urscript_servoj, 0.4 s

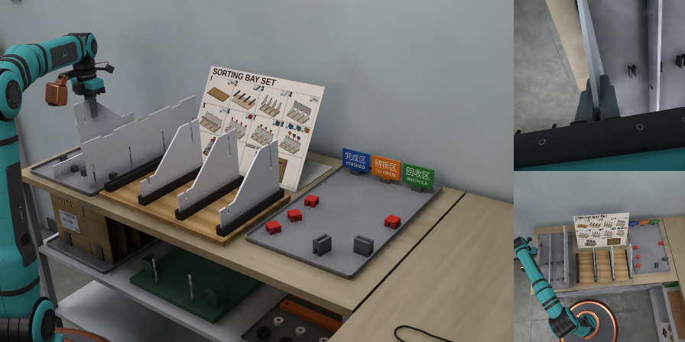R joints -19 6 92 0 82 -150, 682 218 116, 0 0 -100, -19 -98 0, 5. Base. Camera -789 -1164 827, 79 42 -44, 45 -89 -5
servoj([-0.3385, 0.1032, 1.6110, -0.0016, 1.4243, -2.6121])
rq_move(244)
set_base([0.000, 0.000, 0.0000])

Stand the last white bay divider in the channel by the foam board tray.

servoj([-0.3385, 0.1022, 1.5339, -0.0016, 1.5022, -2.6122])
rq_move(255)
